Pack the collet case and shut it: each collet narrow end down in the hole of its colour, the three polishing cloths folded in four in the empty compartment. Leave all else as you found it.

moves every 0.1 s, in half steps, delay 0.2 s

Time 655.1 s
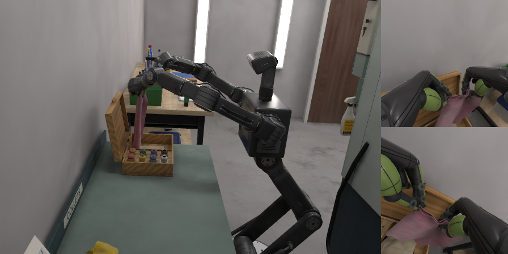C520 R441618687489599493401490512000t515538625i524549625m506551627r489543556l478542551e524594740 L442611666501575566599508489000t515458624i524452625m505457623r490458556l478458551e522588580

hold
R497504501 L497504501
R491512504 L493514505
R486522508 L489524508
R490526510 L491530509
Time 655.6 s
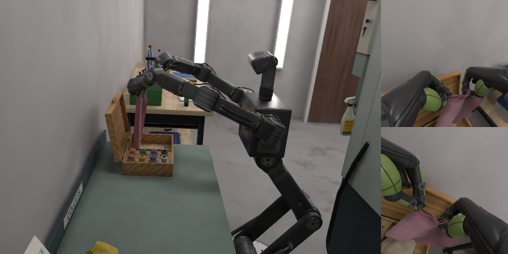C520 R440620687489599493401490512000t515538625i524549625m506551627r489543556l478542551e524595740 L441612667501575566599508489000t515458624i524452625m505457623r490458556l478458551e522589581

R504528505497498501500 L503528504498502499500
R520526497496498500500 L520528497496502500500
R529524493496496500500 L530526491496502500500
R532522492496496500500 L533524490497502501500
R532524492495498497500 L532526492496502500500
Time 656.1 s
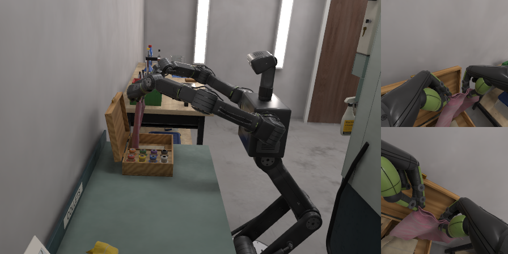C520 R442628688489599490401490511000t515538625i524549625m506551627r489543556l478542551e525599744 L442621668503577564599507487000t515458624i524452625m505457623r490458556l478458551e521591580

R529524493495498497500 L529526493496502500500
R528524495496496498500 L531524494496504500500e508490486
R531522494496496498500 L532524492496504500500e509488487
R532520492496496498500 L532524492496502498500
R533520490496496498500e512506516 L533526490496502498500
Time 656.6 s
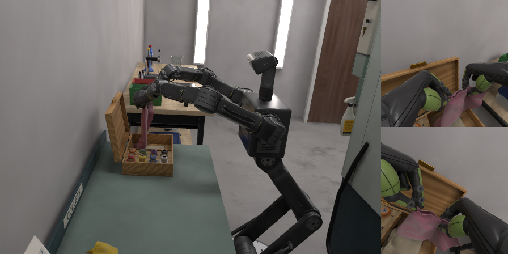C520 R449634687491599486401492508000t515538625i524549625m506551627r489543556l478542551e527602749 L449628666504579561599507484000t515458624i524452625m505457623r490458556l478458551e523589576

R532522492496496498500 L533524493496502500500
R531522494496496498500 L533524493496502500500
R531522494496494498500 L532524492496502498500
R532522492496494498500 L532524492496504498500
R532522492496496498500 L532524492496504500500
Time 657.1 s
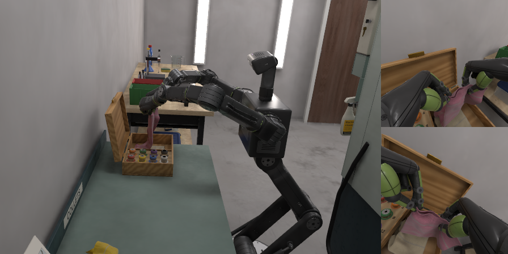C520 R458641685493598482400494504000t515538625i524549625m506551627r489543556l478542551e532606755 L458636664506581558598505483000t515458624i524452625m505457623r490458556l478458551e526584572

R531522494496496498500 L531524494496502500500
R531524497496496498500 L531524497496502500500
R531524497 L533526498
R530524498498496499500 L533526498497502501500
R530524498498496499500 L532526499497502501500
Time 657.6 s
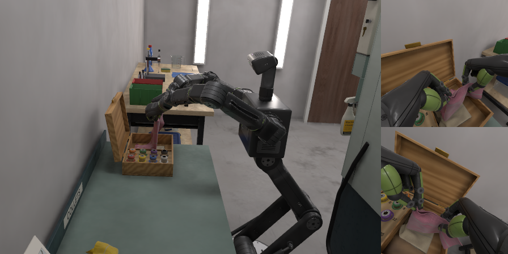C520 R466648684495598478400495501000t515538625i524550625m506551627r489543556l478542551e535609759 L466643663508583555598504480000t515458624i524452625m505457623r490458556l478458551e529580572

R530524498498496499500 L532524499496502500500e500498500
R531524497498496499500 L533526498496504500500e493516487
R530524496496496498500 L531526497e490524481
R530524496 L530526498498502499500
R530524498498498499500 L530526498497502501500
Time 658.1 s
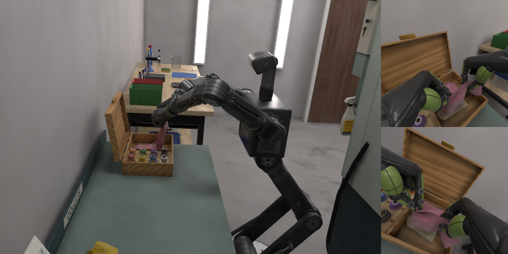C520 R474655683497597476400496497000t515538625i524550625m506551627r489543556l478542551e539613763 L475651663509585552597504478000t515458624i524452625m505457623r490458556l478458551e529581570

R530524500498496499500 L530524498497502501500
R525518500 L526518498
R517510498498498499500 L517512498498502499500
hold
hold
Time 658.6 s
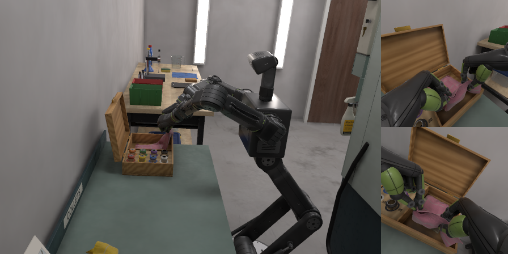C520 R480661683498597474400497495000t515538625i524550625m506551627r489543556l478542551e542616766 L481657663509586550597503477000t515458624i524452625m505457623r490458556l478458551e528584568

L503498499
hold
hold
hold
hold
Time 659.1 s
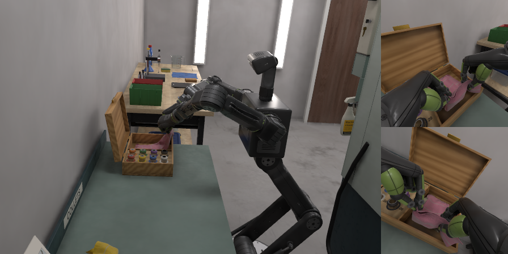C520 R480661683499596474400497495000t515538625i524550625m506550627r489543556l478542551e542616766 L481657663510586550597503476000t515458624i524452625m505457623r490458556l478458551e528584568

R501498498
hold
hold
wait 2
R493498496502494501500 L495500497497500501500
R482498495503488499500 L484500496496502500500
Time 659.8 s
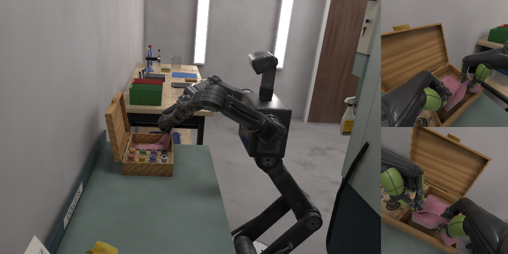C520 R480661683499597474400497495000t515538625i524550625m506550627r489543556l478542551e542616766 L481657663510586550597503476000t515458624i524452625m505457623r490458556l478458551e528584568

R473500495502482496500 L472500496496506498500e495498518
R467502494502480496500 L465502497496506498500e488514509
R467506494502480496500 L463506496495506497500e485524508
R467508494502482496500 L464508494494506499500
R469512495502488496500 L471514495494506499500
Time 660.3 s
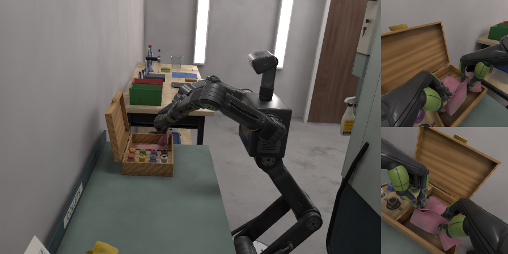C520 R474662682504597476402500481000t515538625i524550625m506551627r489543556l478542551e538616763 L474658662513588546596500473000t515458624i524452625m505457623r490458556l478458551e526585572

R471514495502490496500 L472518496494504499500
R472518496502492496500e480500482 L472520496494504499500
R472518496501492498500 L471522495494504499500
R473518495501494498500 L472522496494506499500
R473520495500494496500 L472522496492506498500
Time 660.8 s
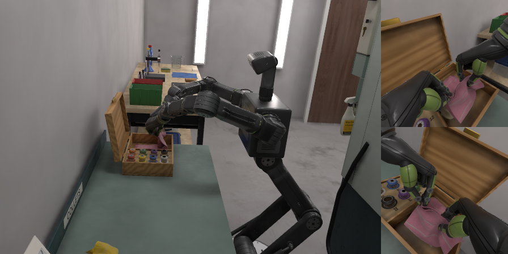C520 R466667682510597478404504471000t515538625i524550625m506551627r489543556l478542551e534616759 L466662662516590541595497468000t515458624i524451625m505457623r490458556l478458551e522593573

R475520496500494496500 L473522495491504500500
R478520495500494496500 L475522496491504500500
R478518495500496496500 L476522498491504500500
R480518496500496496500 L476522498491504500500
R486514497 L483518498494504499500
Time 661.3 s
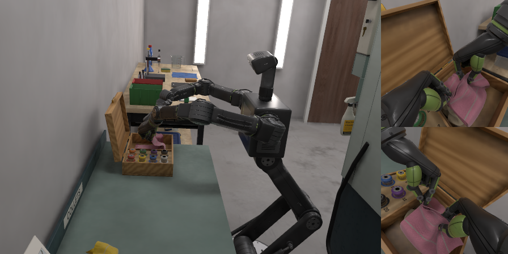C520 R458673681516596479407508465000t515538625i524550625m506551627r489543556l478542551e527620753 L458670661520593532593493464000t515458624i524451625m505457623r490458556l478458551e517604579

R490508497 L490510497496502500500
R496502498 L496502498
R501498498500498500500
L502498496500500500500
hold
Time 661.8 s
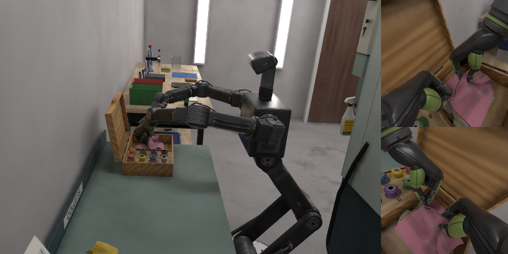C520 R454677681518596479408510463000t515538625i524550625m506551627r489543556l478542551e526621751 L454674661521594527592490462000t515458624i525451625m505457623r490458556l478458551e516608582

hold
hold
hold
R498502499497504501500 L498500499498500504500
R496506500495506502500 L492506498497500505500
R493508501494508503500 L488508498498500508500
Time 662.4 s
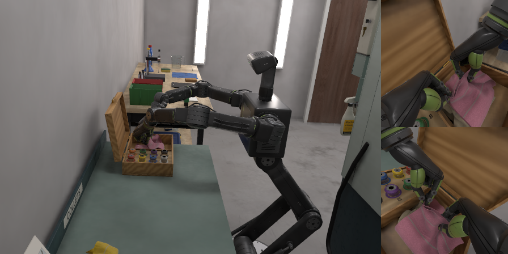C520 R454677681519596479408510463000t515538625i524550625m506551627r489543556l478542551e525621751 L454674661521594527592491462000t515458624i525451625m505457623r490458556l478458551e516608582

R491508500492510502500 L488510498498500508500
R492508498492510502500 L486510497497500510500
R491508500491510504500 L486512497497500510500
R491508500491508504500 L488510498499500511500
R491510500491508504500 L488510496499500511500
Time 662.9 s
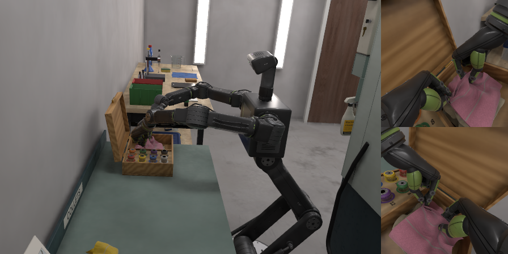C520 R451680680514595471405505470000t515538625i524550625m506551627r489543556l478542551e526624752 L449677661514596524592497462000t515458624i525451625m505457623r490458556l478458551e515610584

R491508500493508505500 L490508497500500509500
R494504499495506504500 L495504497499500506500
L499502497
R501498498500502500500
hold
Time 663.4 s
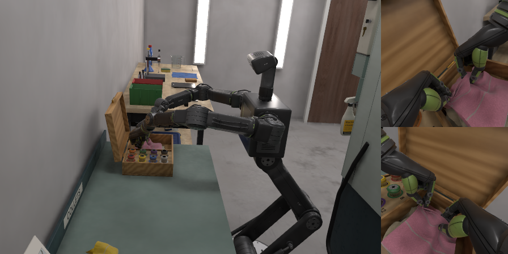C520 R448682680509593464403500476000t515538625i524550625m506551627r489543556l478542551e527626752 L446680661507597524593503462000t515458624i525451625m505457623r490458556l478458551e515610585

hold
hold
Rt504533484i496488494m498484489r500499501 Lt503474487i495514493m499508494l500500501
Rt502516493i499500499m499497495r501498503l500500502 L501496498t502490495i498502498m501494500r500502502
Rt501495498i501513501m500511498r500499505l501498506 Lt500509500i501488500m501484502r500502505l501501504
Rt500487499i502515500m500514498r500499506l501498507 Lt501517501i501484501m501481502r500502509l501502505
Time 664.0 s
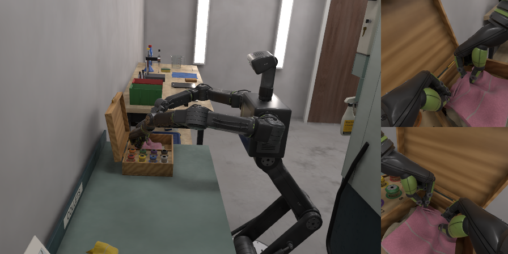C520 R448682680509593464403500477000t515539625i522551625m506551627r490543556l478542551e527626752 L446680661507597524592503462000t514457623i522450625m506457623r490458556l478458551e515611586

Rt500484501i501515500m500516500r500499504 Lt499520502i500484500
Rt499489501i500508500m500509501r500500502l500499503 Lt500512501i500491500m500488501
Rt500497500i500502500m500503500r500500502 Lt500503500i500497499l500500502
Rm500499500r500500502 Li500501500
Rr500500502 Li500501500m500499500r500500501l500500502
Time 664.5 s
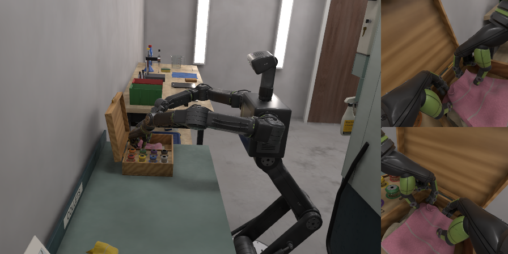C520 R448682680509593464403500477028t515526624i524568625m506568625r490541563l478539559e527626752 L445680661507597523592503462027t515475624i524432625m506434625r490460565l479460557e515611586

hold
R501498498r500499501
Rr500499501 Ll500501501
L501498498
hold
R501498498
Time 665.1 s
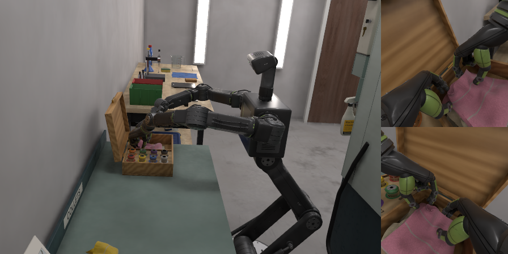C520 R448682681509593464403500477026t515526624i524567625m506567625r490540566l478539559e527626752 L445680661507597523592503462026t515474624i524433625m506433625r490460566l479461559e515611586

hold
R501496498 L501498498
hold
R501496498
hold
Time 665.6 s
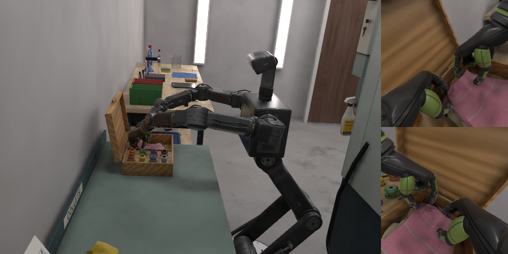C520 R448682681509593464403500477026t515526624i524567625m506567625r490540566l478539559e527626752 L445680661507597523592503462026t515474624i524433625m506433625r490460566l478461559e515611586

R501498498 L501498498
hold
R502498496
hold
L504496497
R501496498
R498494499 L502492496
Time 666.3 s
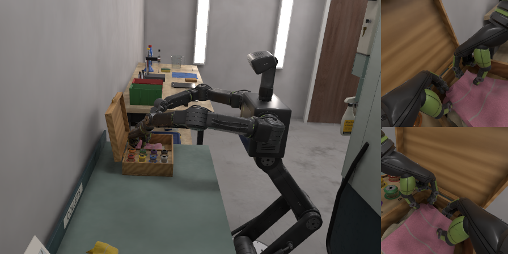C520 R447682680509593464403500477026t515526624i524567625m506567625r490540566l478539559e526626751 L445680661507597523592503462026t515474624i524433625m506433625r490460566l478461559e515611586

R494490499 L503486495
R487486500 L504480493
R485480499499502502500 L506476494502498501500
R489472499500506509500 L507470490502494501500
R496466500502508513500 L510466485500492500500
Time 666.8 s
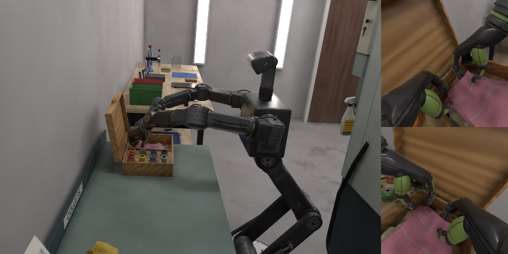C520 R444680681509593464403500477026t515526624i524567625m506567625r490540566l478539559e525626750 L445677660506597524593503463026t515474624i524433625m506433625r490460566l478461559e515609585

R504462502504510514500 L513462480500490500500
R508462502505510512500 L516464475499488502500e509472480
R514464503506508506500e507476508 L519470469497490501500e510478473
R518470505506506501500 L519476465496492500500e510484469
R519470506507504499500 L519476465497492501500e509488466
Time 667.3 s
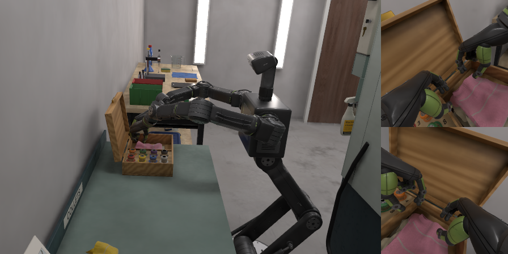C520 R444671682496594467402491485026t515526624i524567625m506567625r490540566l478539559e528621753 L448668654503597523596503472026t515474624i524433625m506433625r490460566l478461559e518600579

R522472505507504499500 L522478464497492501500
R522472505507504499500 L522476464497492501500
R521472507507504499500 L521476466497492501500
R519470506507504499500 L521476466496492500500
R520472504507504499500 L519478465496492500500
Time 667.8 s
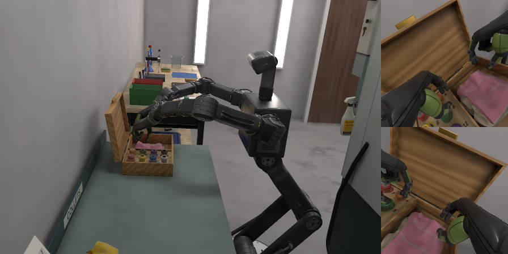C520 R449664684495596473401492489026t515526624i524567625m506567625r490540566l478539559e530616755 L452662645501598521598504479026t515474624i524433625m506433625r490460566l478461559e522594570

R518474505505504498500 L517480468497494501500
R516478504505504498500 L516484475498494499500
R512482502504502500500 L514486478498494499500
R511486501 L510488485
L506494489
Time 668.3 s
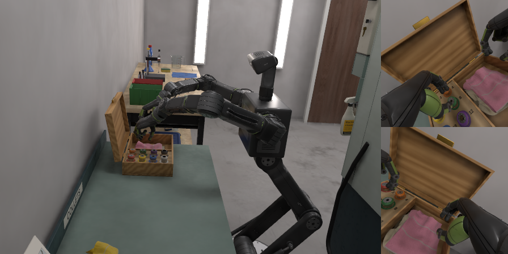C520 R453658686495597478401493492026t515526624i524567625m506567625r490540566l478539559e532613757 L456658637499598518599503485026t515474624i524433625m506433625r490460566l478461559e526589565

hold
hold
hold
hold
B500501500
L503498499 B500508500
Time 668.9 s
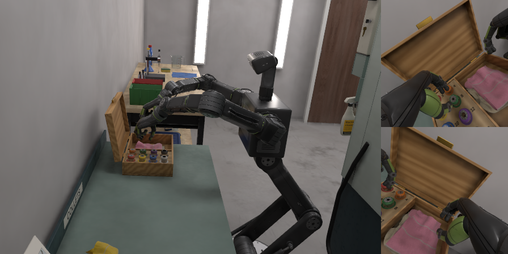C520 R453657686495597478401493492026t515526624i524567625m506567625r490540566l478539559e532612757 L456657636499598518599503485026t515474624i524433625m506433625r490460566l478461559e526589564

B500518500
B500530500
B500540500
B500549500
B500556501
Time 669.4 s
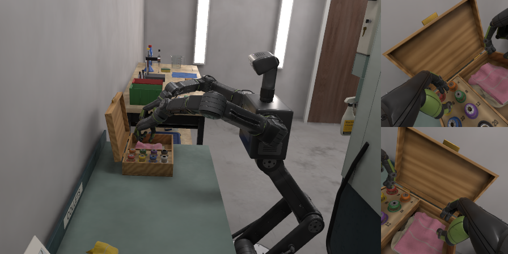C520 R454657675495597478401493492026t515526624i524567625m506567625r490540566l478539559e532612745 L457657625499598518599503485026t515474624i524433625m506433625r490460566l478461559e527589552

B500560501
B500563500
B500562500
B500561500
B500557501
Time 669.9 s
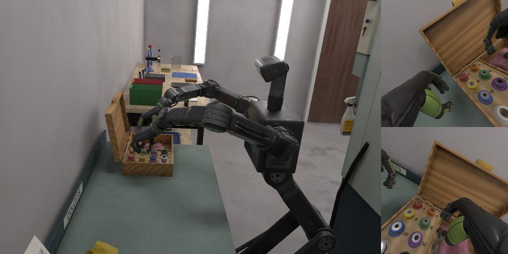C520 R456657641495598478401493492026t515526624i524567625m506567625r490540566l478539559e535612712 L459657591499598518599503486026t515474624i524433625m506433625r490460566l478461559e529589519

B500552501
B500544500
B500536500
B500525500
R502498505500500500500 B500514500
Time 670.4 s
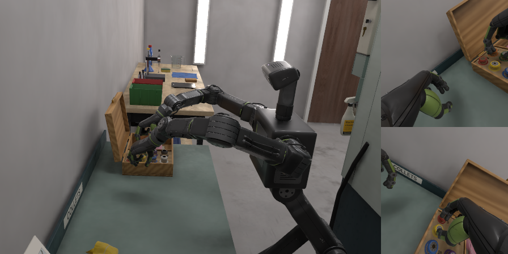C520 R458657613495598479401493491026t515526624i524567625m506567625r490540566l478539559e536612685 L461657563499598518599503486026t515474624i524433625m506433625r490460566l478461559e531589493

hold
hold
hold
hold
hold
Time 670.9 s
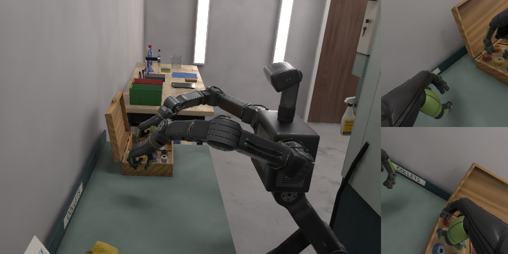C520 R458657611495598479401493492026t515526624i524567625m506567625r490540566l478539559e536612682 L461657561499598518599503486026t515474624i524433625m506433625r490460566l478461559e531589489

hold
hold
hold
hold
L502498488500494500500
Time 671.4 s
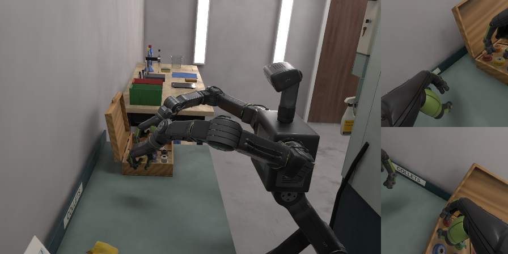C520 R458657611495598479401493491026t515526624i524567625m506567625r490540566l478539559e536612682 L461657561499598518599503486026t515474624i524433625m506433625r490460566l478461559e531589489

L501498473498488499500
L500498462498482499500
L501498453498476499500
L501498444497472496500
L500500436496468495500
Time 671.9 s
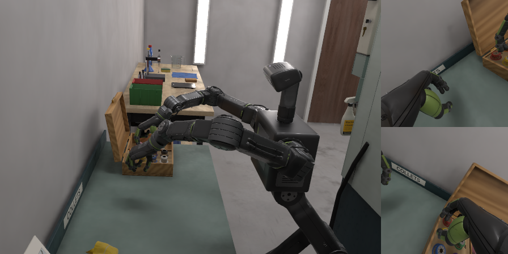C520 R458657611495598479401493491026t515526624i524567625m506567625r490540566l478539559e536612682 L460657553498599516600502499026t515474624i524433625m506433625r490460566l478461559e533587487

L500500432496466495500
L499498431496466498500
L499498431496466498500e507504483
L499498431495466497500e502510483
L499500431496466495500
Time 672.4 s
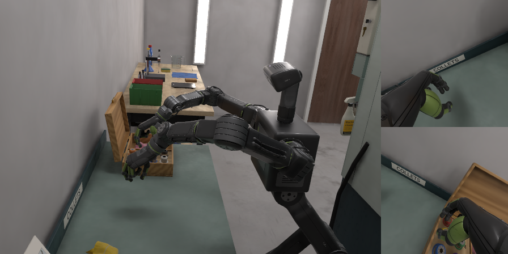C520 R458657611495598479401493491026t515526624i524567625m506567625r490540566l478539559e536612682 L459657535496599512595500530026t515474624i524433625m506433625r490460566l478461559e536586482

L498500433496466495500
L499500434495466497500e500516487
L499498434495466497500e499520486
L498500433496466495500
L497498430497466496500
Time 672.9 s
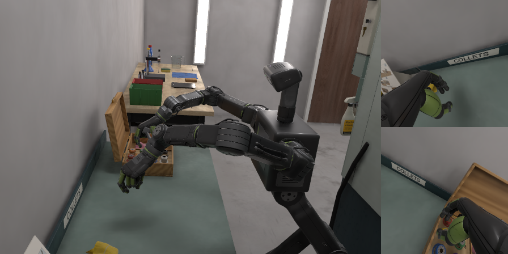C520 R458657611495598479401493491026t515526624i524567625m506567625r490540566l478539559e536612682 L458658519497600507583499556026t515474624i524433625m506433625r490460566l478461559e537588479

L500500432496466498500
L499500434495466497500e495514497
L498500437495468497500e491524495
L498500440496470498500
L501500448497474496500
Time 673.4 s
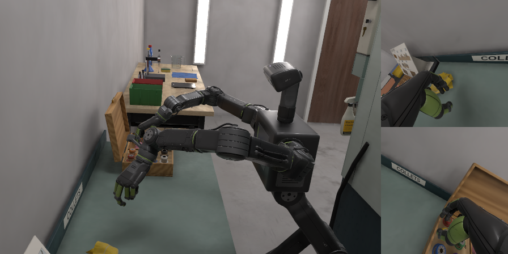C520 R458657611495598479401493491026t515526624i524567625m506567625r490540566l478539559e536612682 L457658498498600502558499581026t515474624i524433625m506433625r490460566l478461559e536592476

L500498459497480496500
L500498470496486498500
L502498480497490501500
L503498490
L502498496500498500500
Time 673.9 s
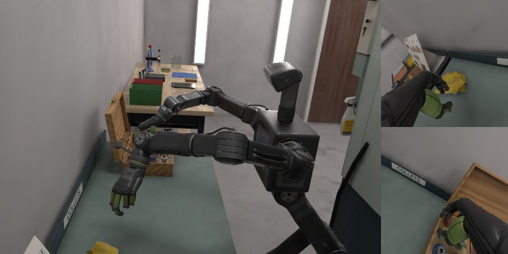C520 R458657611495598479401493491026t515526624i524567625m506567625r490540566l478539559e536612682 L456658488500600500543500590026t515474624i524433625m506433625r490460566l478461559e535594476

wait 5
L502498501
hold
hold
hold
L496502495500508500500t500503500i500497500m500497500
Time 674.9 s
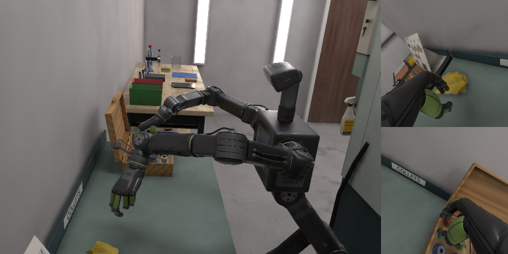C520 R458657611495598479401493491026t515526624i524567625m506567625r490540566l478539559e536612682 L456658488500600500542500591026t515474624i524433625m506433625r490460566l478461559e535594476

L485506490500516500500
L477510483500522500500
L472514480499528502500
L468516478499530502500
L467516477500532500500
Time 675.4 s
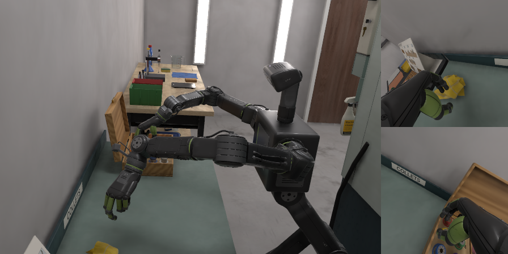C520 R458657611495598479401493491026t515526624i524567625m506567625r490540566l478539559e536612682 L451661485500600499556500583032t515477624i524430625m506430625r490460566l478461559e535597475

L467516477500534500500
L468518476499534502500
L468518478501532503500
L469522481502532501500
L468532480500532500500
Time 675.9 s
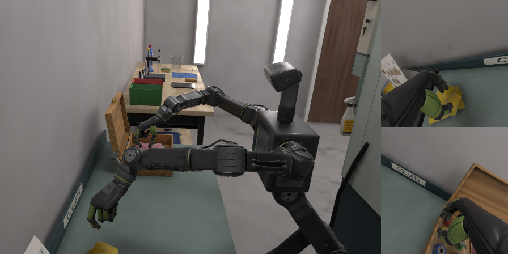C520 R458657610495598479401493491026t515526624i524567625m506567625r490540566l478539559e536612682 L441667479500600500579500561032t515477624i524430625m506430625r490460566l478461559e534603472

L466540479499530502500
L471540482499524502500
L477534488499520502500
L486526492499514502500
L494516494499508502500
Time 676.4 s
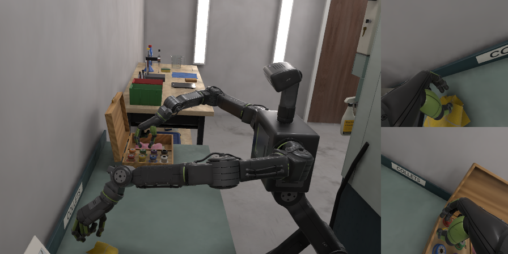C520 R458657610495598479401493491026t515526624i524567625m506567625r490540566l478539559e536612682 L432677474500600500592500539032t515477624i524430625m506430625r490460566l478461559e531614474

hold
hold
hold
hold
L499504502500494500500
L495512504500490500500
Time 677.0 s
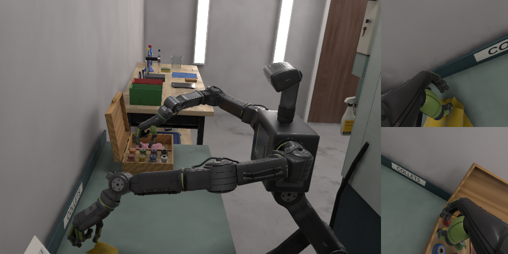C520 R458657611495598479401493491026t515526624i524567625m506567625r490540566l478539559e536612682 L431679474500600500593501536032t515477624i524430625m506430625r490460566l478461559e530616475

L493520505500488500500
L494522503500486500500
L496522503500490500500
L501524503
L503524499
